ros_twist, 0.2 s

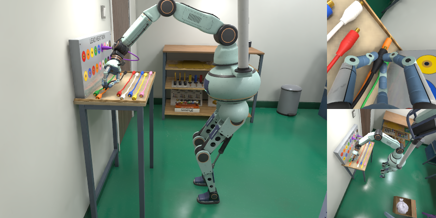R 632 240 879, 18 72 -67, 93 10 36, 15, tips 0 -17 147, 10 5 143, -13 13 146. Base. Camera 273 1530 1245, 4 -93 -36, -100 -4 1

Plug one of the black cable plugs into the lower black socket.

twist: {linear: {x: 0.009, y: 0.105, z: 0.049}, angular: {x: 0.13, y: 0.02, z: -0.33}}
gripper: {position: 0.000}
thumb: {thumb_x: 0.000, thumb_y: 0.032, thumb_z: -0.021}
index: {index_x: -0.033, index_y: -0.020, index_z: -0.025}
middle: {middle_x: 0.040, middle_y: -0.021, middle_z: -0.029}
cmd_vel: {linear: {x: 0.000, y: 0.000}, angular: {z: 0.00}}
